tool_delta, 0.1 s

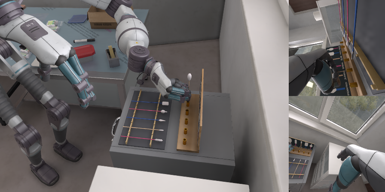R -207 381 443, 0 100 0, 82 0 -57, 119, tips 21 -14 152, 30 130 154, 6 130 155. L 131 677 701, 94 34 -11, 4 20 98, 0, tips 24 -48 133, 27 -67 136, 8 -55 83. Camera 1492, -5 69 72, 100 7 0

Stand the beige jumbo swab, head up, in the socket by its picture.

R500500500 L506501502500500500500t500499499i500501499m500500501
